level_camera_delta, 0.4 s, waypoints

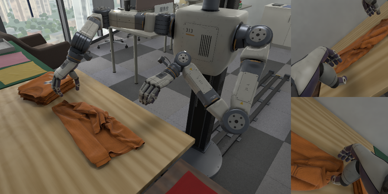R -344 470 767, 1 100 2, -80 2 -60, 59, tips 15 10 124, 21 84 126, 4 84 126, -13 84 122, -28 87 110. L 7 480 706, -33 91 -26, 71 42 56, 44, tips 14 -17 124, 21 -76 125, 4 -76 125, -13 -77 122, -28 -78 109. Base. Camera 1387, 0 55 84, 100 0 0

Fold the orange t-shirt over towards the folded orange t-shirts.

R536503491504447496501t500500500i500500500m500500500r500501500l500499500 L500500500500500500501t500500500i500501500m500500500r500501500l500500500 B500500500
